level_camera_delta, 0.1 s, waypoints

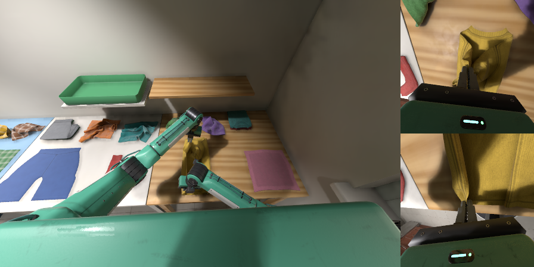R -79 741 211, -33 94 -2, 94 33 5, 3. L -64 683 486, -16 99 -1, 98 15 -8, 4. Base. Head -3 52. Camera 790, 0 79 62, 100 0 0

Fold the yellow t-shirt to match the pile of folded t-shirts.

R509504501500500508501 L524513502499509504501 B500500500 E499500
